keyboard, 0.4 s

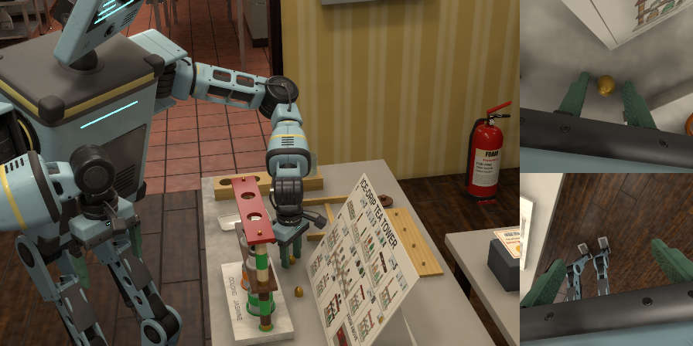R -322 739 1011, 0 100 0, -68 0 -73, 110. L 25 1041 1420, 0 100 0, -60 0 -80, 44. Base. Camera 1055, -3 48 88, 100 6 0

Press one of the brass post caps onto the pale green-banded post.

L> x33
